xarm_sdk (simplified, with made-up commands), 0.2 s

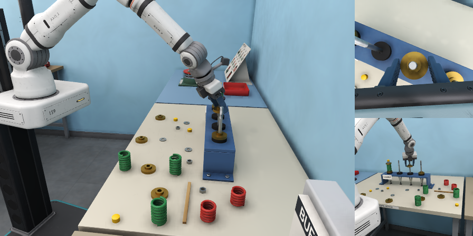R 762 168 185, 38 34 -86, 66 -75 0, 51. Base. Camera 928 -724 507, -32 87 -38, 94 35 1
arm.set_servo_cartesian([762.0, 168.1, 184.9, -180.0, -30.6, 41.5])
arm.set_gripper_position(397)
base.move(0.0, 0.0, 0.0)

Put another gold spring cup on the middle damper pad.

arm.set_servo_cartesian([760.8, 168.0, 149.5, -180.0, -30.7, 41.5])
arm.set_gripper_position(277)
base.move(0.1, 0.0, 0.0)
